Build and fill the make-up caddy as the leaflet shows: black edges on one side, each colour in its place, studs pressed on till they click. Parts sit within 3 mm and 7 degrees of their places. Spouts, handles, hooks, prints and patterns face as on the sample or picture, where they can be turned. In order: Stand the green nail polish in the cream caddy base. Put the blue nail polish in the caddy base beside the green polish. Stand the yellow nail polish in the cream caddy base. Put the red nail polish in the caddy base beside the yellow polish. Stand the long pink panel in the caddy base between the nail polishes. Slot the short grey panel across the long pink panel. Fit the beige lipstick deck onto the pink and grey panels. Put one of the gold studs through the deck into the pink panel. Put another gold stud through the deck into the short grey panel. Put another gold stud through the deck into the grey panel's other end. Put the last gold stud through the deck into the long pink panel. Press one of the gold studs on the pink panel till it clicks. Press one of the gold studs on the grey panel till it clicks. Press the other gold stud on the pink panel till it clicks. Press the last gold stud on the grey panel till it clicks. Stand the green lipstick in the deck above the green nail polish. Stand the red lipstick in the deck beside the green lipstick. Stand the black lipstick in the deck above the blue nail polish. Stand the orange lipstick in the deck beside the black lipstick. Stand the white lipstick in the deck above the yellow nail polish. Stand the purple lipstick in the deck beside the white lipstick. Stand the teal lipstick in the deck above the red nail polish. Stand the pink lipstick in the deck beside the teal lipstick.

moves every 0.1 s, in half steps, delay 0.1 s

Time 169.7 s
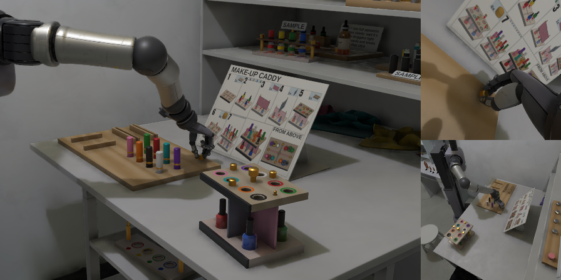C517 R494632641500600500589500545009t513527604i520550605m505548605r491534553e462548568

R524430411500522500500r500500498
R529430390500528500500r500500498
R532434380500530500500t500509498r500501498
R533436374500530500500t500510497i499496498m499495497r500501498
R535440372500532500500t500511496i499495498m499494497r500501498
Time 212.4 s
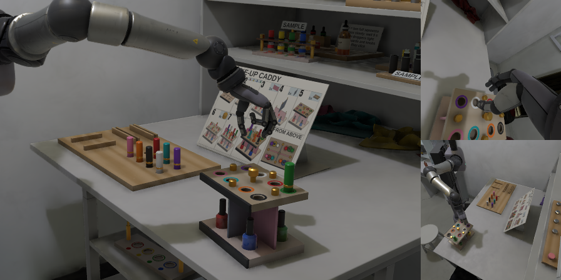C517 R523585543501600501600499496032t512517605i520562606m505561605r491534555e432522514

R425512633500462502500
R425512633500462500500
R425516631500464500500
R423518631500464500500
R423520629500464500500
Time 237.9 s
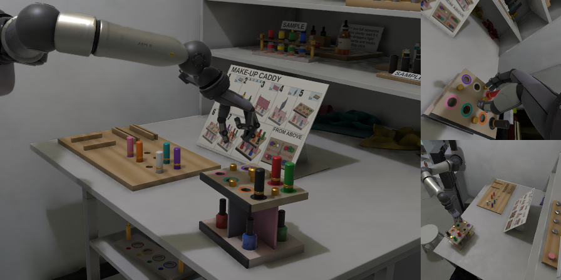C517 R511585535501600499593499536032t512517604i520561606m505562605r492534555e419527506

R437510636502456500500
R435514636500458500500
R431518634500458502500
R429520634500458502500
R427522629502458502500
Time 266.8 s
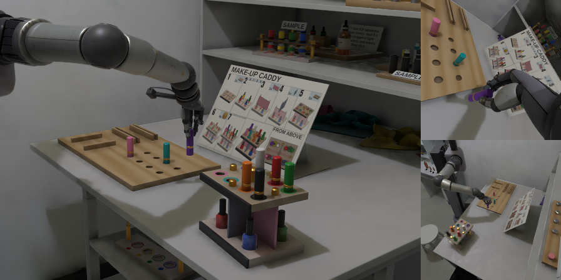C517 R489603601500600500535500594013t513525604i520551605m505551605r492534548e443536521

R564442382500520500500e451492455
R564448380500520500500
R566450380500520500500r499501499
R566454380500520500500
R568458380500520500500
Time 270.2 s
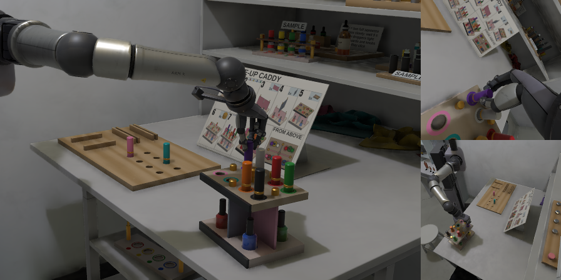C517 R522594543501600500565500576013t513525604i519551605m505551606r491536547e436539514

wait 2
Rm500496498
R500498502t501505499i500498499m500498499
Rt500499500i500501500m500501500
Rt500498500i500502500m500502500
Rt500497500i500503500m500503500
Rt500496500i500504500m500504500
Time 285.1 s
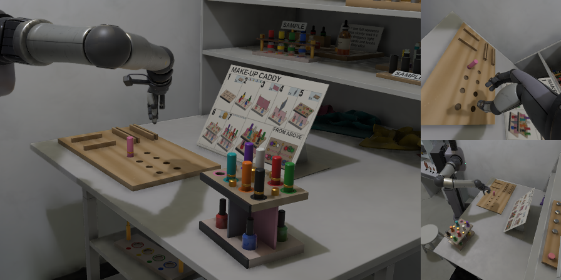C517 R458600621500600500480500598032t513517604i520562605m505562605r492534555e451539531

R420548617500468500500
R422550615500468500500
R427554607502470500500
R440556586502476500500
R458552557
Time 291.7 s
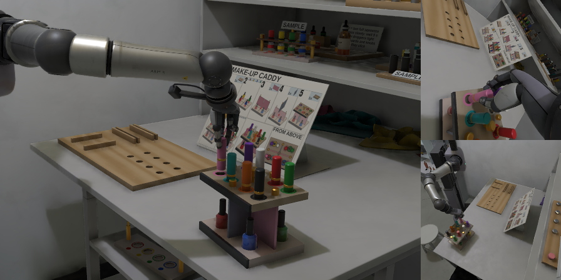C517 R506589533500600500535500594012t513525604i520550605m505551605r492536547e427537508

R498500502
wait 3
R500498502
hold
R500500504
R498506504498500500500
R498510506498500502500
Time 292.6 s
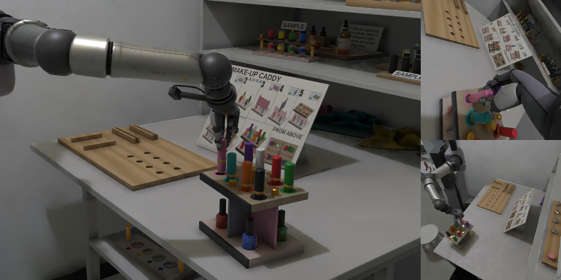C517 R506590533500600500535500594012t513525604i520550605m505551605r492536547e427538508

R498512506
R498514504
R498514504
R498514502
R498514504
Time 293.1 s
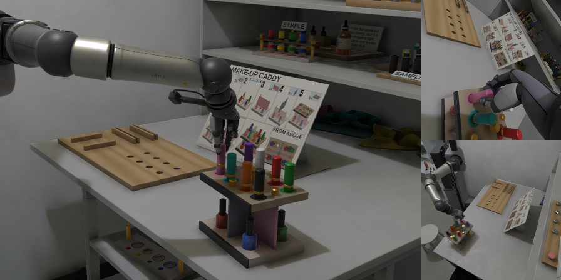C517 R506593533499600499535501594012t513525604i520550605m505551605r492536547e428538508

R500512504
R500508502
hold
R498500502
hold
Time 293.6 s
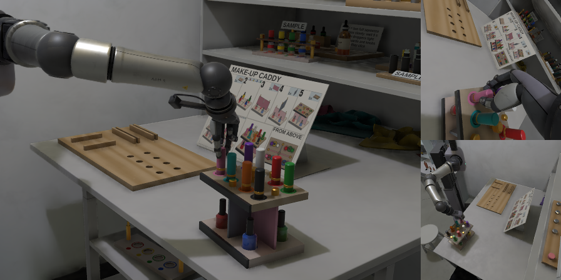C517 R506595534499600499535501594012t513525604i520550605m505551605r492536547e428539508

hold
Rt500513496
Rt500506498i500497499m500497499
R500498502t500499500i500501500m500501500
Rt500498500i500502500m500502500
Rt500497500i500503500m500503500
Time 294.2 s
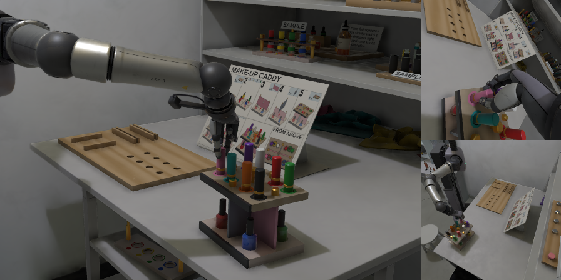C517 R506595534499600499535501594014t513524604i520550605m505551605r492536547e428539508

Rt500497500i500504500m500504500
Rt500495500i500507500m500507500r500499502
Rt500497500r500499504
Rr500498505
Ri500502500r500499505
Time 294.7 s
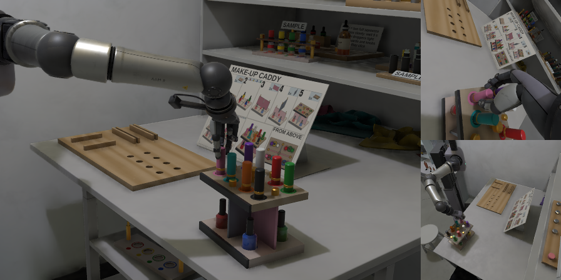C517 R506595533499600499535501594027t512519604i520558605m505559605r492535550e428539508

Rr500499505
R500498504
hold
hold
R498480504
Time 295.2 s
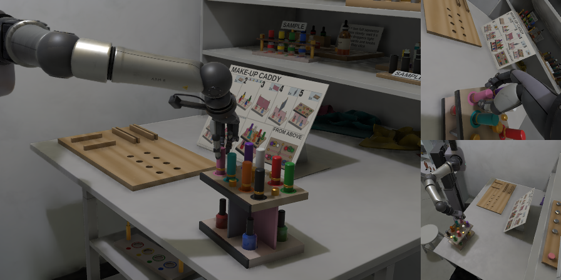C517 R506595534499600499535501594028t512519604i520559605m505560605r492533555e428539508

R498458506t500495500i500505500m500505500
R493430512t500489500i500511500m500511500
R487410521t500496500i500505500m500504500
R473410540t500491500i500510500m500509500
R458422559i500506500
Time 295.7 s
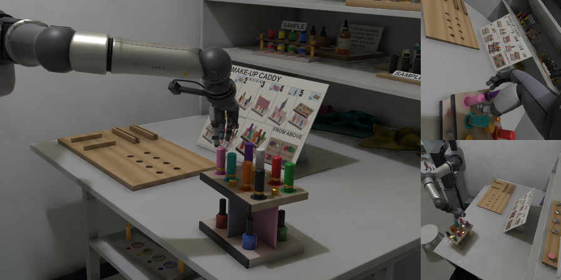C517 R505586535499600499535501594043t512512604i520567605m505567605r492533555e427536508

R444444582
R435462598
R431474606
R431478604
R442484588
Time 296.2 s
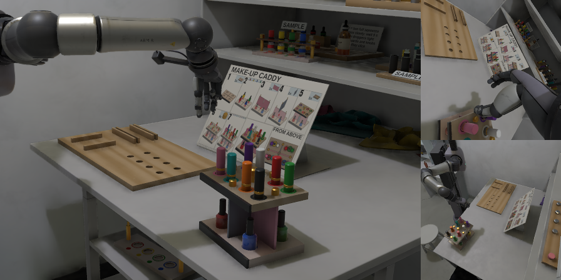C517 R493574552499600499535502594054t512506604i520573605m505573605r492533555e418528505

R455488567
R473494540
R487496521
hold
hold
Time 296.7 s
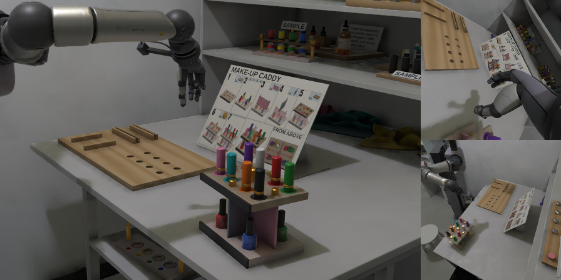C517 R487572563499600499535501594054t512506604i520573605m505573605r492533555e417526505

hold
hold
hold
hold
hold
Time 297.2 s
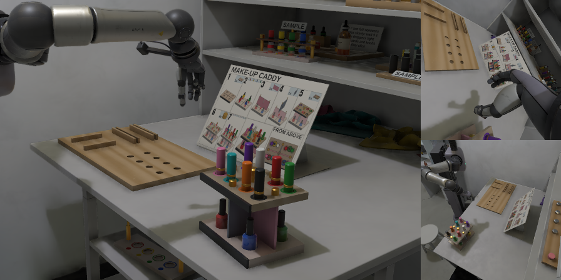C517 R486572563499600499535501594054t512506604i520573605m505573605r492533555e417526505

hold
hold
hold
hold
hold
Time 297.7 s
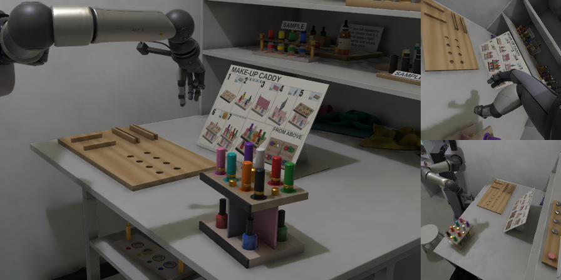C517 R486572563499600499535501594054t512506604i520573605m505573605r492533555e417526505

done
